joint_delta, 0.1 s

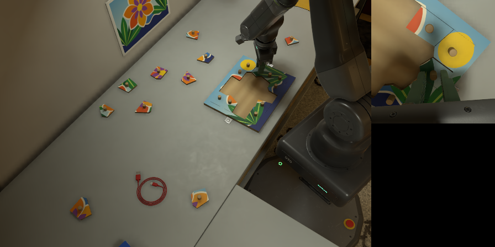R joints 96 44 106 0 30 -59, -44 -397 35, 0 0 -100, -59 -80 0, 24. Torso joints 468. Base. Camera 653 114 937, -30 -47 -83, -77 63 -8

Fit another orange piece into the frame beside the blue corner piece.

R492470505500526522500 B500500500
